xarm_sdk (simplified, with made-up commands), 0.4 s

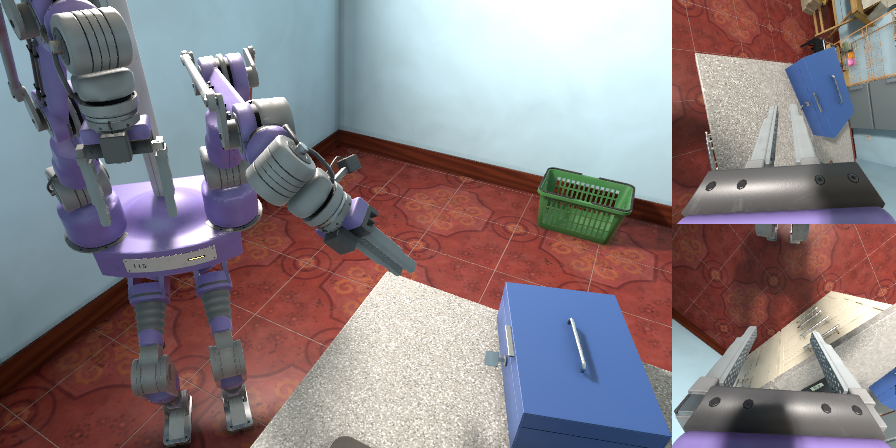R 453 40 1103, 0 0 -100, 0 100 0, 80. L 569 406 1018, 14 70 -70, 61 49 62, 16. Camera 1103 164 1486, -80 21 -56, 25 97 0
right.set_servo_cartesian([453.3, 39.8, 1102.7, -180.0, 0.1, 180.0])
right.set_gripper_position(850)
left.set_servo_cartesian([568.7, 405.5, 1017.8, 138.7, -21.1, 146.3])
left.set_gripper_position(175)

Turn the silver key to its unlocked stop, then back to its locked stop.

right.set_servo_cartesian([453.3, 39.9, 1102.6, -180.0, 0.0, 180.0])
left.set_servo_cartesian([637.5, 436.3, 949.8, 123.2, -36.8, 136.3])
